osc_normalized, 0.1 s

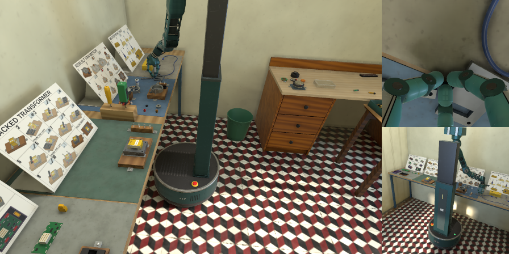R 313 -366 820, 0 0 -100, -100 7 0, 6, tips 0 -12 153, 10 6 153, -10 6 152. Base. Camera -84 1228 1573, 4 -79 -61, -100 -9 4

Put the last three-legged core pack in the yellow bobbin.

[-0.034, 0.006, -0.001, 0.000, 0.000, 0.000, 0.92, 0.000, 0.000, 0.000, 0.000, 0.000, 0.000, 0.000, 0.000, 0.000, 0.000, 0.000, 0.000]
